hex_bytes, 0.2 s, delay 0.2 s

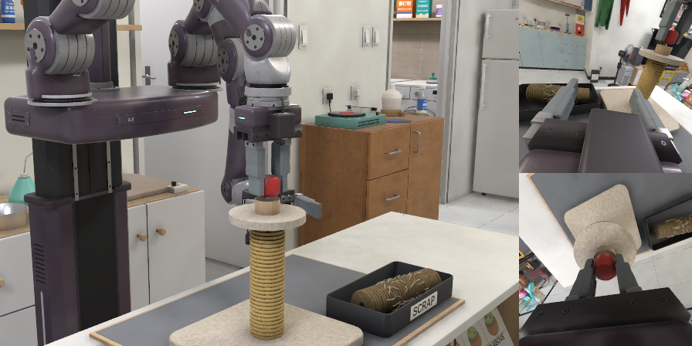R 14 231 1015, 0 100 0, 81 0 59, 34. L 66 333 1225, 49 1 -87, -87 -1 -49, 90. Base. Camera 508, 0 20 98, 100 0 0

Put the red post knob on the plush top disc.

7F97FE800807810D5ABCF8008008008008008000C2800800800
